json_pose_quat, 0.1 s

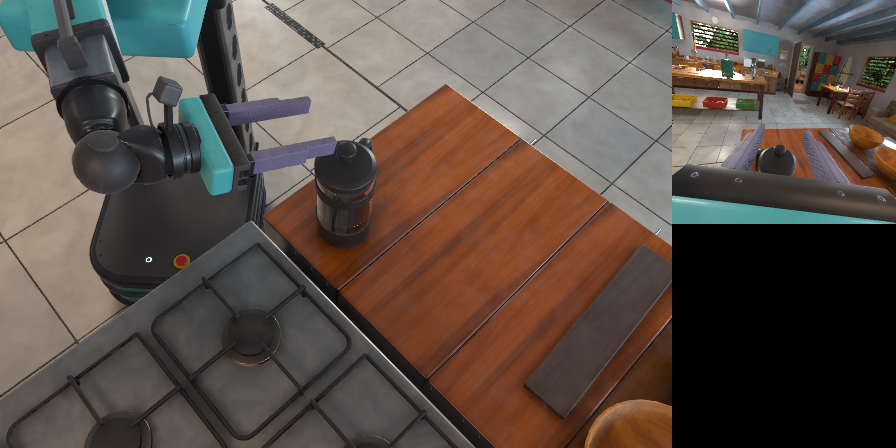R 455 469 260, -46 86 -23, 88 48 1, 70. Camera 972 512 849, -52 -1 -85, -4 100 2
{"arm": {"position": [0.455, 0.469, 0.260], "rotation": [0.530, -0.399, -0.676, -0.320], "gripper": 0.070}}

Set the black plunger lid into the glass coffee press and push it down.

{"arm": {"position": [0.456, 0.467, 0.264], "rotation": [0.531, -0.398, -0.676, -0.320]}}
